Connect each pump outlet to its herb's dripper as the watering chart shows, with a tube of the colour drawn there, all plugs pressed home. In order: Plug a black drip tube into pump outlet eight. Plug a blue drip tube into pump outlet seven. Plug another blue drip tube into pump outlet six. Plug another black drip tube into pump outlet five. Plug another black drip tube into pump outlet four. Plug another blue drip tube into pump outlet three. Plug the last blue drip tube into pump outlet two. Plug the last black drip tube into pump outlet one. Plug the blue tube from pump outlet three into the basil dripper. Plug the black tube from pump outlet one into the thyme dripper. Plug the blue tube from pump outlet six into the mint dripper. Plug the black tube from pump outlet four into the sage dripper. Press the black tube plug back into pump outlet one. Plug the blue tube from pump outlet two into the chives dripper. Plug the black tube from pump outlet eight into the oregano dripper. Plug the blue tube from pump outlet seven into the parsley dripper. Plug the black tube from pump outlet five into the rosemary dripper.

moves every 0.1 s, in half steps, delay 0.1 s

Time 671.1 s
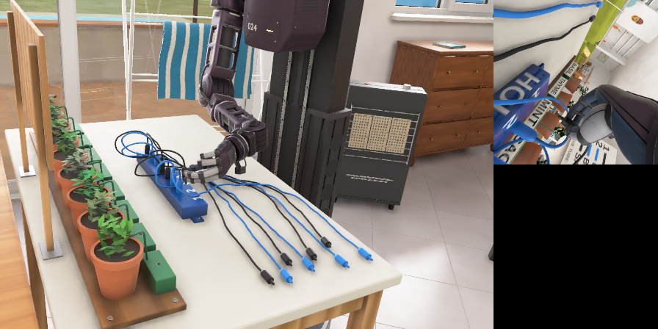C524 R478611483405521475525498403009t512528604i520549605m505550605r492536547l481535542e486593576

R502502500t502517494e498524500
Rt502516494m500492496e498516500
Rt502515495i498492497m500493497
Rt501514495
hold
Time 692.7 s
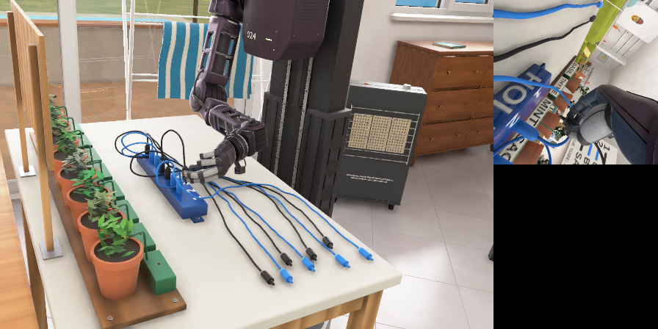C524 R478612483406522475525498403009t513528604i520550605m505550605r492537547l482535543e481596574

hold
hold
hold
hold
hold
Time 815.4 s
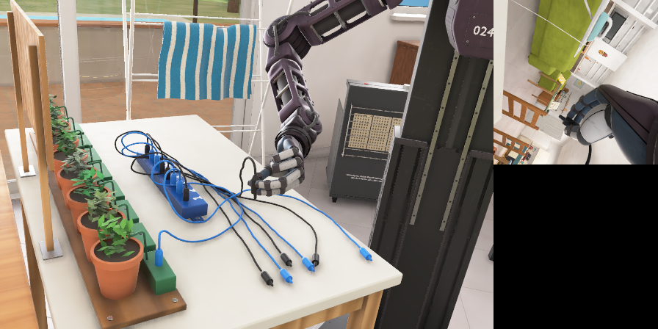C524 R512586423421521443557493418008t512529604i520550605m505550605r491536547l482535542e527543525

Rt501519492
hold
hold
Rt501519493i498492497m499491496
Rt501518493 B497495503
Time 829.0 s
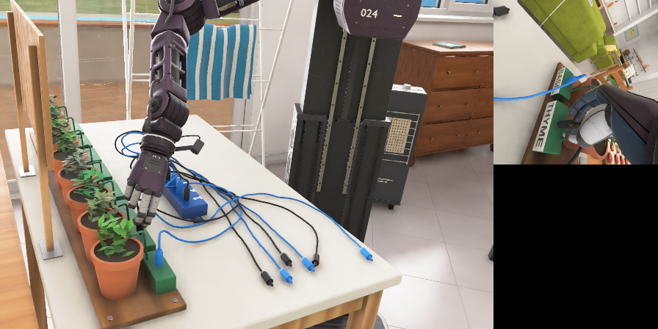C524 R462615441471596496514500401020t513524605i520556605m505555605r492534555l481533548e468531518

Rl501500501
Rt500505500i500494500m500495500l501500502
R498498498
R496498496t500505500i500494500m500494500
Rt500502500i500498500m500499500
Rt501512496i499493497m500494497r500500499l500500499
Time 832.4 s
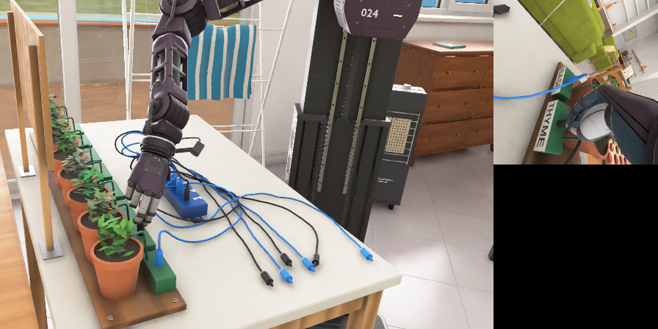C524 R462616441470595495514499401000t515536603i520547606m505548605r491536547l482535542e469533518

Rr500499501l501499502
Rr500499502
hold
R502512506t498501499i499497499m500497499r500500501l500500501
R502506504t498496500i500501499m501501499r500499503l501499502
R502502502t498490501i500506500m501505500r500499503l500499504
R502498500t498489502i500507500m501506501l500499503
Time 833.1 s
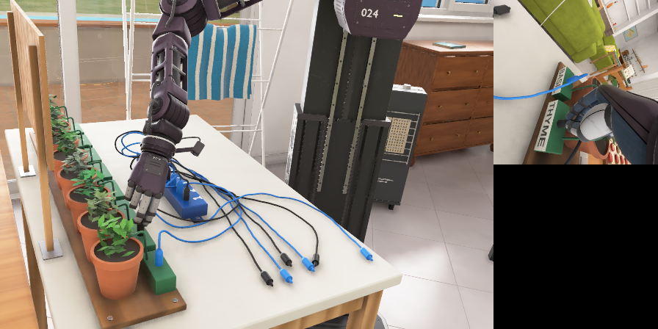C524 R462616441470595495514499401002t514534603i520548605m504549605r491535550l482533545e469533518

R510490500t499491501i500508500m501506501r500500502
R524478502l500500501
R538468506494502500500t500498500i500502500m500501500r500500502l501500501
R548458506484504498500l501500501
R546450502474508496500i500499500r500500502l500500501
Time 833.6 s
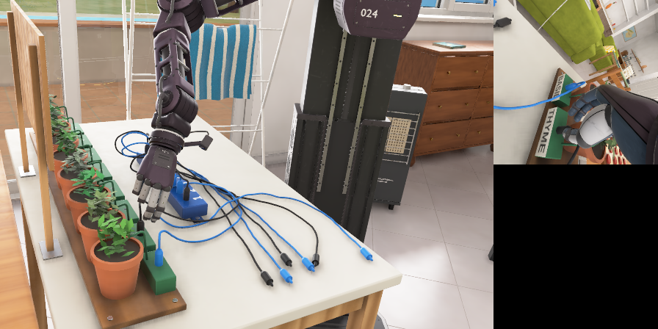C524 R467612442471595493513497401020t512524604i520556605m505555605r491534553l482533548e468531520

R542444494466508496500l500500501
R536442488462510494500l500500501e500508538
R530444484462510492500r500499501
R526448482460510492500
R526452482460510492500
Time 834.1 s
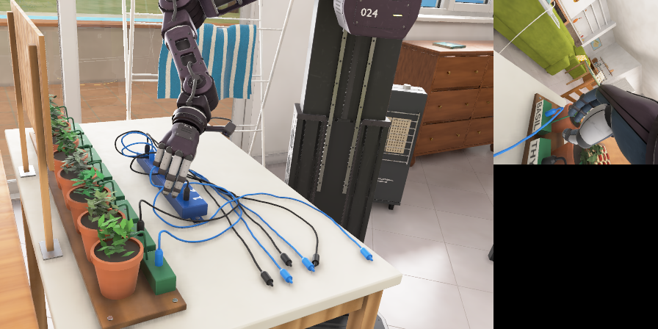C524 R477596438474590465503465406019t513523605i520555605m505555605r491534555l482533550e467534532

R528458486460508490500
R532466488462508488500
R538474490462508486500
R542478490462510486500
R544484494462510484500e580586535
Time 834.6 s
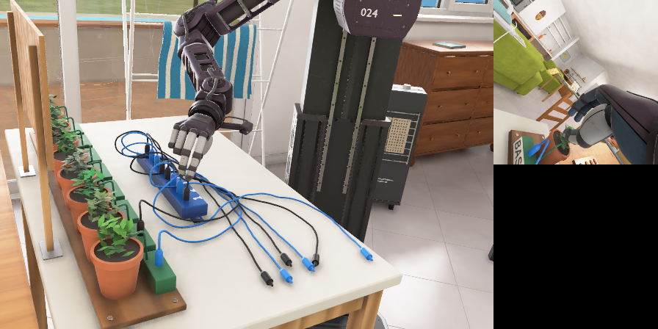C524 R484588435479578441493439421019t513523605i520555605m505555605r491533556l482533550e475545539

R546490496464510482500
R550494496466508480500
R556498498468510476500
R562500502474510472500
R566502505480512468500
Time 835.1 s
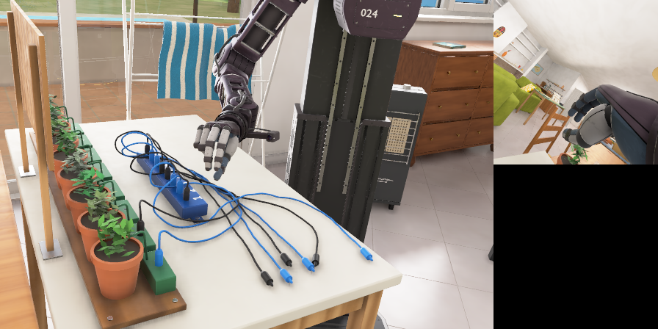C524 R496585433486562422474422443019t513523605i520555605m505555605r491533556l482533550e498565546

R568504509488514466500
R568508515500516466500e560520508
R564512519510518468500e540510506
R558516520518518470500e532508504
R554520520524518474500
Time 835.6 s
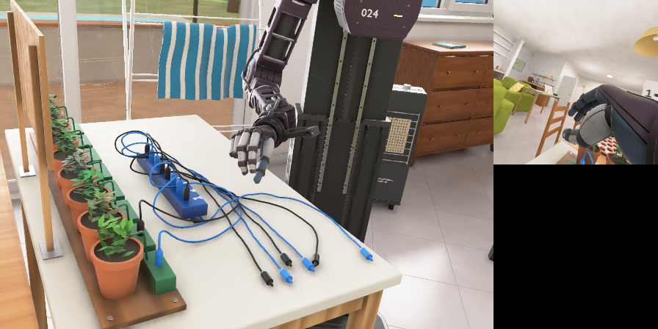C524 R513587437493564424443434451019t513523605i520555605m505555605r491533556l482533550e518573549

R550524522530516476500
R548526522532516478500e514504486
R542530524532518482500e496502478
R538534524532518484500e502504476
R536540526532518486500e526508480
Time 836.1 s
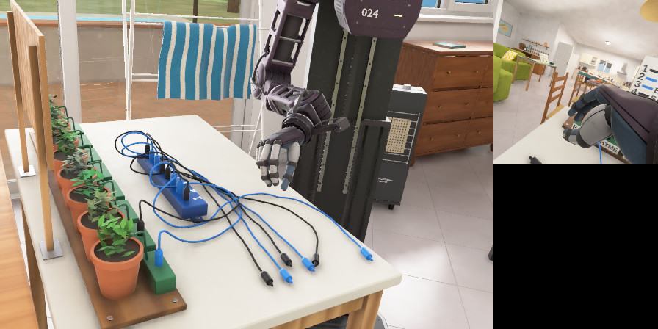C524 R524594443495581442427458447019t513523605i520555605m505555605r491533556l482533550e522574546

R536544524532520486500
R536550524534520488500e568510487
R536556520534520490500
R536566514534520490500
R534568502532520492500e544502454
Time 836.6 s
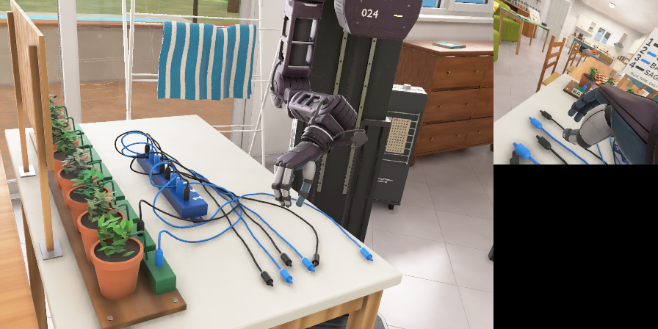C524 R533609450498595470413483453019t513523605i520555605m505555605r491533556l482533550e537576541

R530564488528518494500e540500444
R524556482522514496500
R518546482514508496500
R510528486e500498472
R504512494
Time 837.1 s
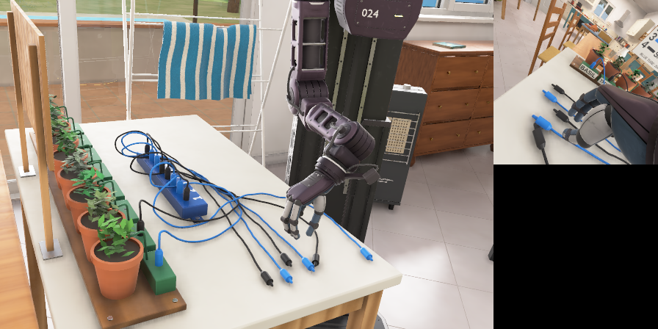C524 R539622447499599486408494460019t513523605i520555605m505555605r491533556l482533550e543576529

hold
R502500500500500500500
hold
hold
R506506486t500501500m500499500e494500482
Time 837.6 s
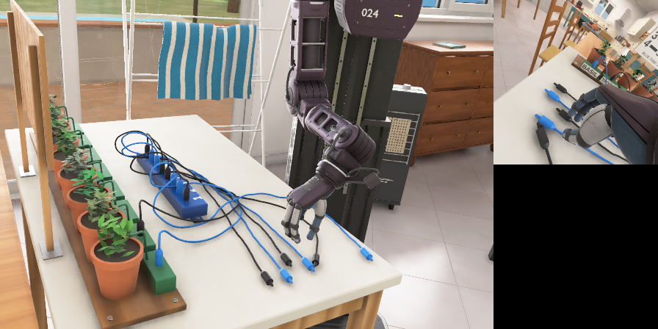C524 R539622447499599486408494460019t513523605i520555605m505555605r491533556l482533550e543576529

R510516474t501508498i499497499m500496498r500500499e490498466
R512526466t500501500i499500500m500499500r500501500e488496454
R512532464t501509497i499496499m500496498r500500499l500500499e488492452
R508532476500502500500t501515495i499493498m500493497r500500497l501500498e494494462
R504530488t500497501i501500501m500501501r500500501l500500501
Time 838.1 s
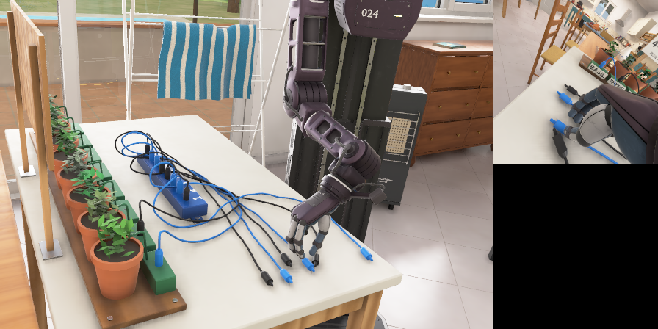C524 R541628440499599486408494461010t513530603i519552604m505551604r492534555l482533549e541575521

R502526498m500504502r500500501l500500501
R502520502t499486504
R504520502t498482505
Rt497478507
Rt497474507
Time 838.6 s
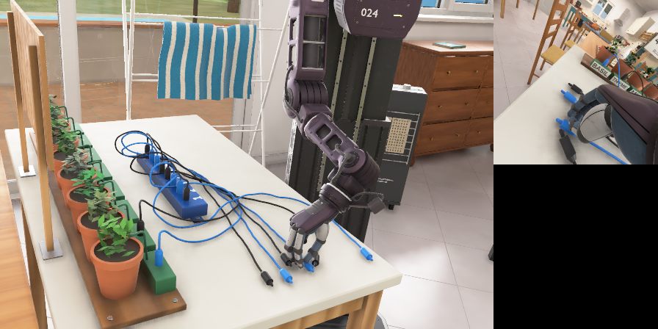C524 R540631439499599485408493462000t514541599i520553606m505554605r492534555l482533550e541574518

Rt497471507
R506516504t497468507
Rt498486505i499496499m500498499
Rt500503499i498490496m500491496r500500498l501500499
Rt502517491i497483493m499484492l501500498
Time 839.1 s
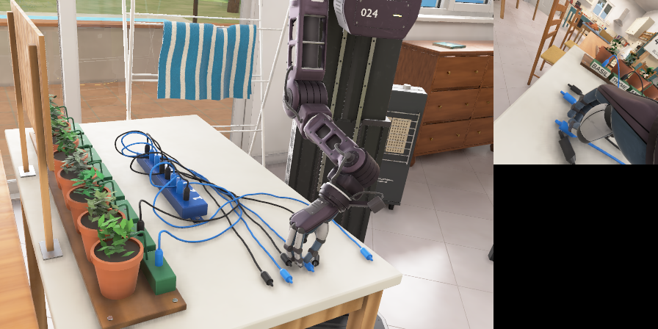C524 R540631439499599485408493462000t514540600i520551605m505553605r492534555l482533550e541575518

Rt504523484i497480490m499482490r500500497
Rt503516490i498484493m499488494l501500498
Rt502514492i498485494m500495498r500500498l501500498
Rt498483507i500503501m501512507r500500502l500500502
Ri499504502m501513508r500501503l500500502
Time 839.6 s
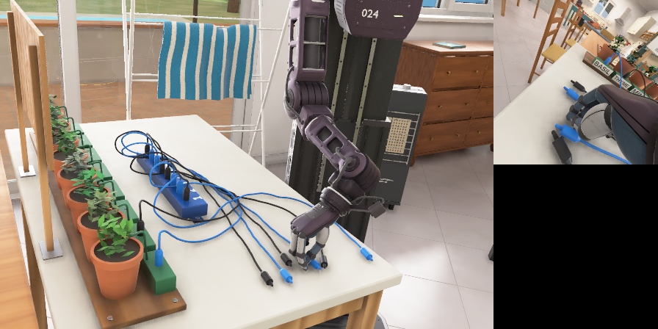C524 R541633440499599486408494461000t514545598i520547604m504538598r492533552l483533547e541575518

hold
Rr500500502l500500501
R500498502t500495502m500504502l500500501
R500494502t500495502
R500484502t500496501m500503501
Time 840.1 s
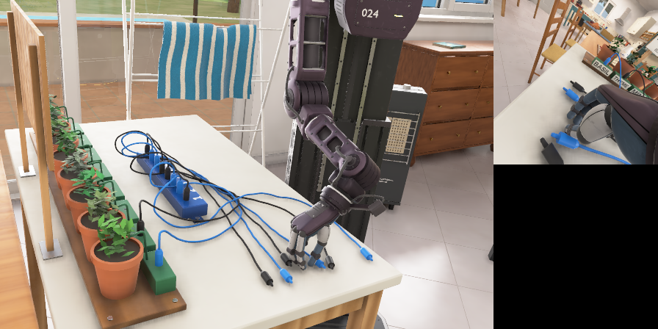C524 R541632440499599486408494461008t513529604i520550605m505550605r492534556l482533550e541575518

R500474504t500499500m500501500
R500462506m500499500
R500454506t500501500e516502520
R500452506e534502522
R500456506e542500522
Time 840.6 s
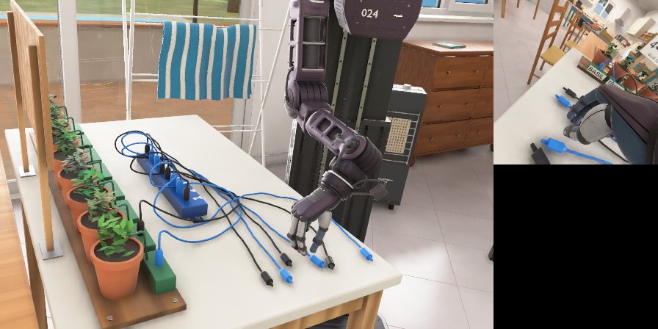C524 R541624441499599486408494461010t513527605i520550605m505550606r492534556l482533550e541575521

R500466504e532498514
Re516498508
hold
hold
R500504506t500496500i500505500m500505500
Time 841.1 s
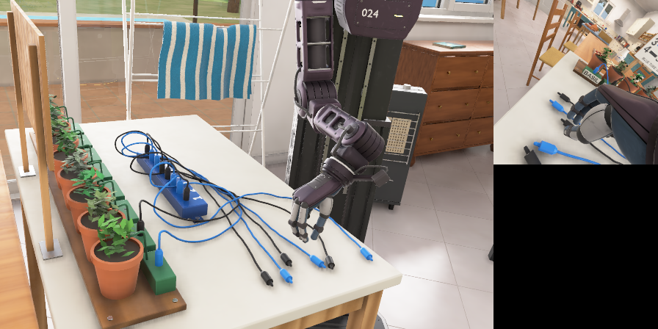C524 R540618442499599486408494461010t513528605i520550605m505550606r492534556l482533550e548575524

R498510514
R496514522e482504518
R496516524e476504518
R496516520e478504514
R498512514
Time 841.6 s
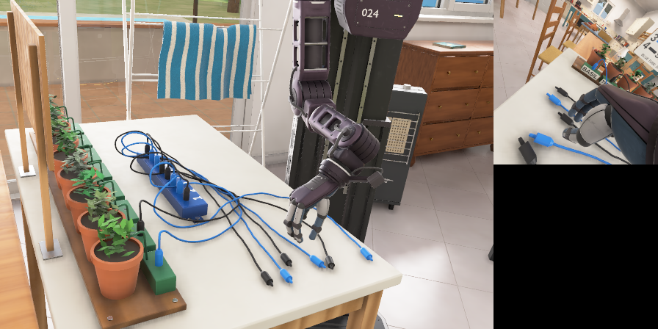C524 R539621446499599486408494461019t512524605i520555605m505555606r492534556l482533550e545576527

hold
hold
R502500500
hold
hold
R514508494500490500500e486500494
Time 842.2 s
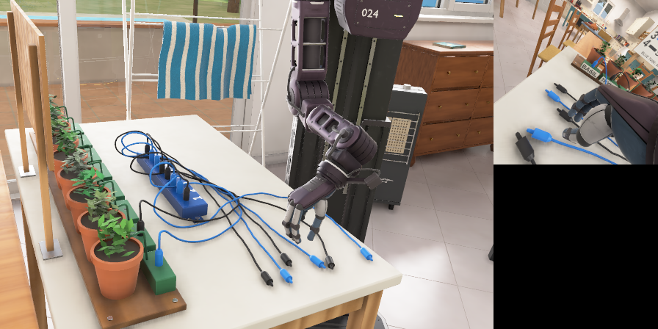C524 R539622447499599486408494461019t512524605i520555605m505555606r492534556l482533550e544576528

R528516486500480500500e476500486
R534526482500474500500e478500484
R534532482500474500500e488500486
R526534488500480500500
R514532494500488498500
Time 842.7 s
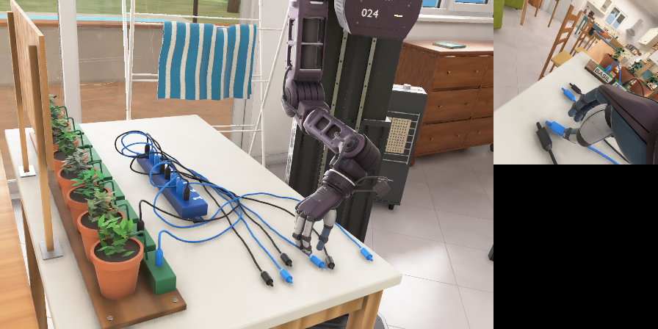C524 R545628443501599486416493446019t512524605i520555605m505555606r492534556l482533550e540576525

R506526498
R502518500
R502508500
hold
Rt501499500
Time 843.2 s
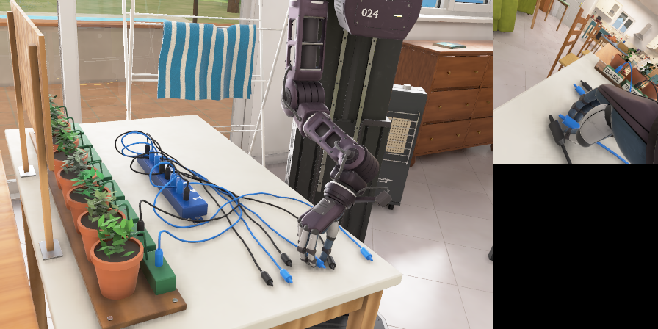C524 R547632443503599486418494443018t512525605i520555605m505555606r492534556l482533550e540576524

hold
hold
R500506500500500502500t501508498i500496499m500496498r500500499
Rt503526490i498487496m500487494r500500498l500500498
Rt506539479i497480492m499481490r500500497
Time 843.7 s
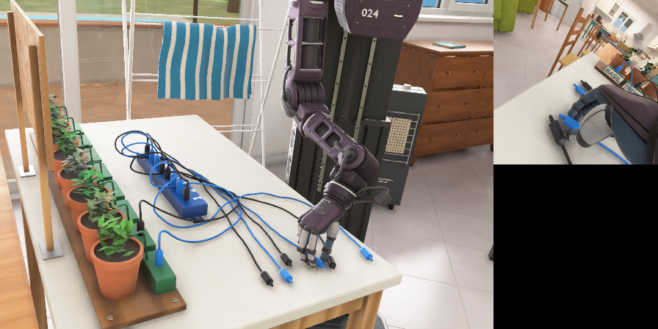C524 R547632443503599486418494443017t512525604i520554605m505554605r492534556l482533550e540576524

Rt506537476i497480491m499481490l501500498
Rr500500498l501501498
Rt506536477i498479490r500500498
Rt506535478i497480491r500500498l500500498
Rt505532481i498481492m501483491r500500498l500500498
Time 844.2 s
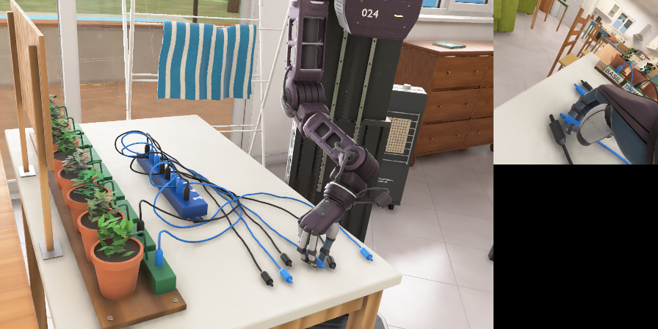C524 R547633443502599486418494443007t513532603i519552605m504551604r492534552l483533547e540576524

R500500500t504529484i499483493m501485492r500500498
R500494502t503526486i498486494m502487493r500500498l500500498
R500484502t501523490i495489496m503489495r500500498
R498472504t499515494i499491497m500492497r500501498l500501498
R498462504t499511496i499493498m500494498
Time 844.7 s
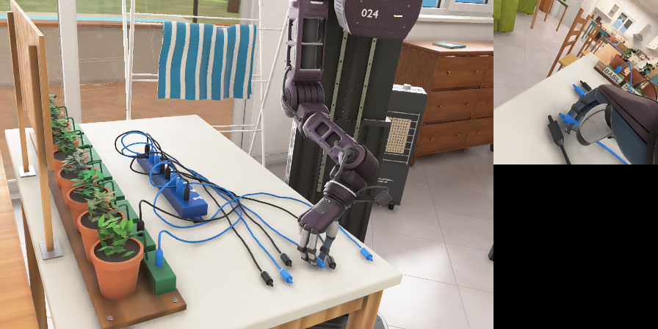C524 R546631443502599486418494443008t514531603i520552605m505551604r492534549l482533544e540576525

R498456506t499511496
R498452506t499510496i499494498m501494497r499501499l500501499
R498454506t499511496
R500466504t499514495i498493498m500493497
Rt500518493i498491497m499491496r500501499
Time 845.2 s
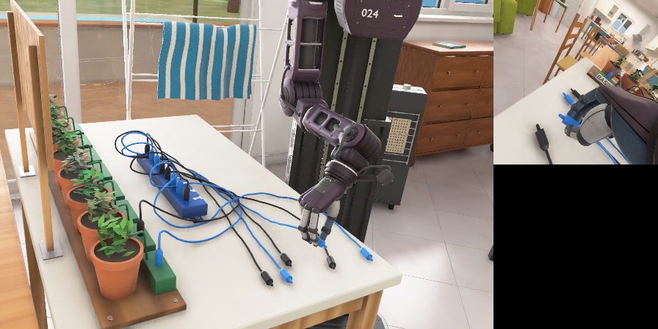C524 R545620444502599486418494443010t513529603i520551605m505551605r491535547l482535542e539576528

R502496500t501520492m499490496
Rt502520492i499490496m500489495
hold
R500496500t503523490i498488495m500487494e506500506
R498480502494494504500t504527487i497487495m499485493e510500516
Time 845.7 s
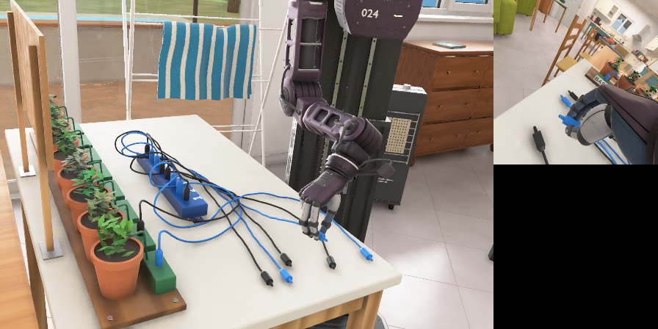C524 R545618445502599486418494443009t512530604i520550604m506552605r492536547l482535542e539576528

R494460504490486510500t504528486e506502528
R490442504484480518500i498486494m497484492e490502532
R488432506482476522500t505530484i498485494
R488434506480474526500t505532482i497484493m498482490
R486440506480476526500t506535479i497483492m502482490
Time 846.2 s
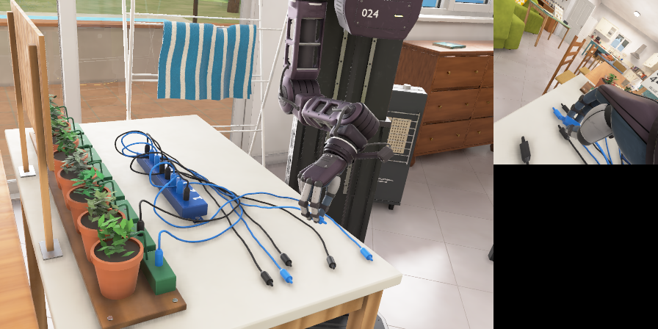C524 R543608445494597477427480435008t511530604i520550605m502550604r492536547l482535542e538577534

R484446506480478528500t506536479i498481492
R482450506480478528500t506534480i497482492
R478456506480478530500t505532482i496485493m498483491
R474462506482480532500t504529485i501486494m498486492
R470468508484482534500i502486494m498487493e440486518
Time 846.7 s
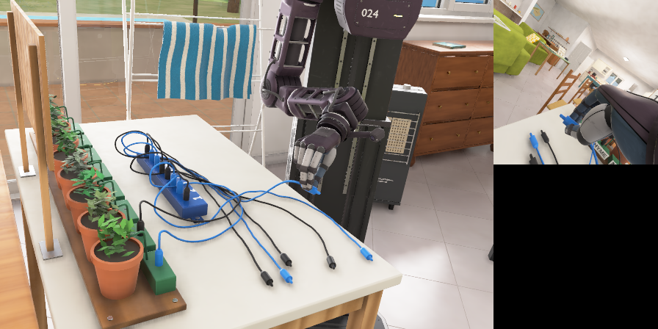C524 R537593446477587456452451428007t513530604i517550605m507550604r492536547l482535542e524575542

R466472508486484534500t503527487i499487495m498488494
R462476508488484536500t502526488i500487495
R460482508490486536500
R460488510492486538500i499488495m500489494
R456492510494486538500t501524489i498490496m499489495
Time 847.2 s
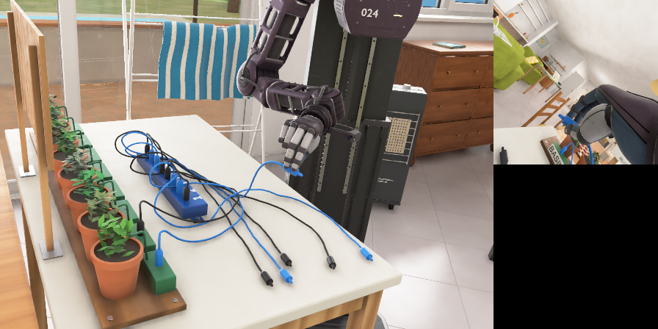C524 R528586448461573444477434429008t513530604i520550605m505550604r492536547l482535542e512572546

R456496508496486538500t501523490m499490495
R454500508498488538500t501522490i499491496
R452502510500488540500t501523490i499490496e442468506
R452502510502488540500t501524489e440464504
R450502510504490540500t502527487i498488495m500488494
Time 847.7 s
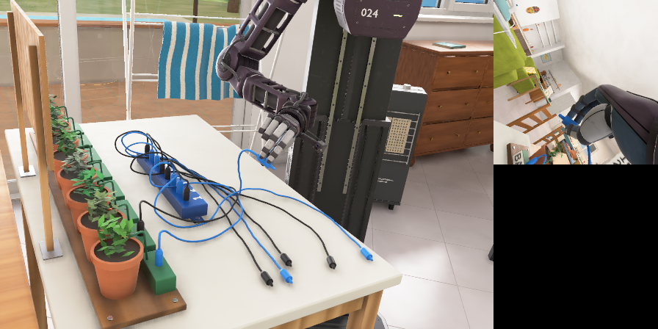C524 R514585450445554436512429430008t513530604i520550605m504550604r492536547l482535542e495563549

R448502510508490538500
R446502510510490538500
R444502510510488538500
R438502510510488538500
R432502511512488538500
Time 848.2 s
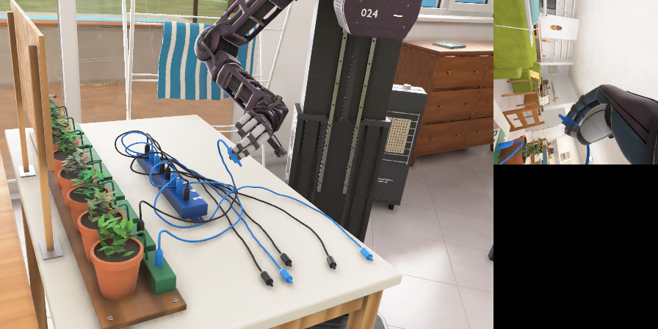C524 R502585453437540434538441429008t513530604i520550604m505550604r492536547l482535542e485554550

R426502513514488536500
R420502515516486536500
R410504517516486534500e442416484
R400508519516488534500
R392520521514488532500
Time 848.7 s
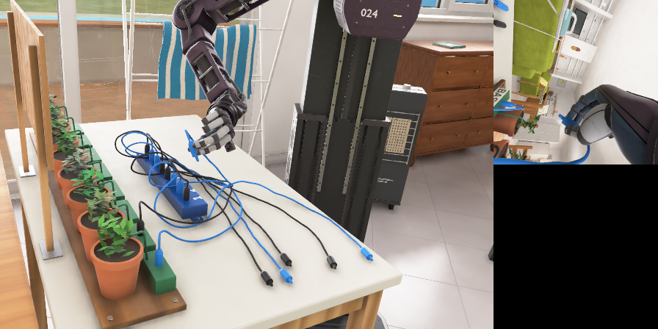C524 R482585456434527430561465429008t513530604i520550604m505550604r492536547l482535542e471537549

R396536519514488528500
R404558519514490524500
R416572515512492520500t504528486i498487495m499487494
R438578514510494516500
R458572508506496512500
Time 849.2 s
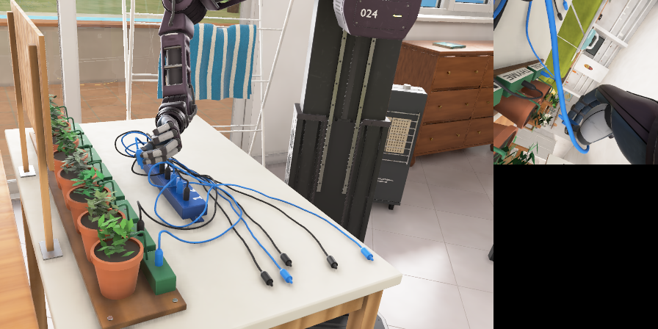C524 R455598462437520425575491434008t513530604i520550605m504550604r492536547l482535542e468534544

R476556506504498506500
R486540502
R494520502502500500500
Rt503527487m501488494
hold
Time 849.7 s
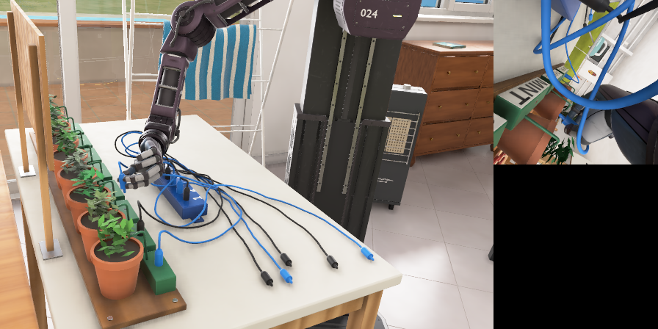C524 R450609463437519425576495435008t513530604i519550605m503549604r492536547l482535542e472542542

hold
hold
Rt502526488i498488495
R500498498
Rt502525489i498488496m499489495
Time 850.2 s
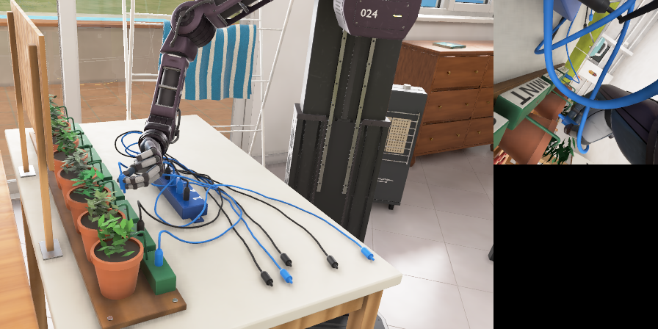C524 R450609463437519425576495435008t514530604i519550605m505549604r492536547l482535542e472542542

hold
hold
hold
R504502500502500510500t502522491i499489496m501490496
R504504500504500518500t501520492m501491496
